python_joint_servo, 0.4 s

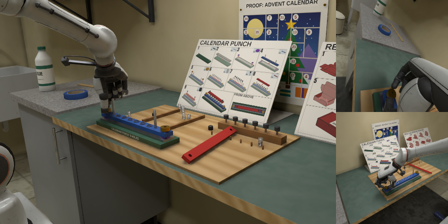R joints -16 -2 117 25 44 -70, 530 242 915, 2 2 -100, 62 79 3, 14, tips 26 41 154, 25 90 157, 9 63 99, -14 59 88, -31 58 80. Torso joints 363. Base. Camera -57 -750 1229, 63 72 -28, 74 -67 -5
arm.servo_j([-0.288, -0.038, 2.041, 0.436, 0.760, -1.230])
arm.gripper.move(0.014)
arm.move_thumb(0.026, 0.041, 0.154)
arm.move_index(0.025, 0.090, 0.157)
arm.move_middle(0.009, 0.063, 0.099)
arm.move_ring(-0.014, 0.059, 0.088)
arm.move_little(-0.031, 0.058, 0.080)
torso.move(0.363)
base.move(0.000, 0.000, 0.000)

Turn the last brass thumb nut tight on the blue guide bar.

arm.servo_j([-0.288, -0.038, 2.041, 0.436, 0.759, -1.229])
arm.gripper.move(0.005)
arm.move_thumb(0.008, 0.048, 0.154)
arm.move_index(0.041, 0.084, 0.156)
arm.move_little(-0.030, 0.058, 0.080)
